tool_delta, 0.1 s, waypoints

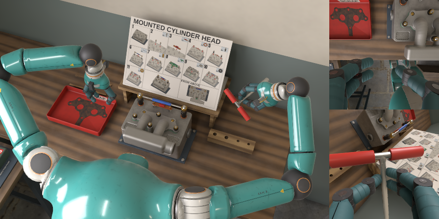R 266 1208 898, -56 74 38, -46 -66 60, 4, tips 0 -12 145, 12 10 146, -12 10 146. L -250 1199 897, 0 100 0, 91 0 -40, 36, tips 0 28 145, 12 -26 147, -12 -26 146. Base. Camera 1531, -2 82 58, 100 2 0

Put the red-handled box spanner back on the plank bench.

R464463497516491464496t500514494i500488495m500488495 L484473519500500501499t500500501i500500500m500499501 B500500500
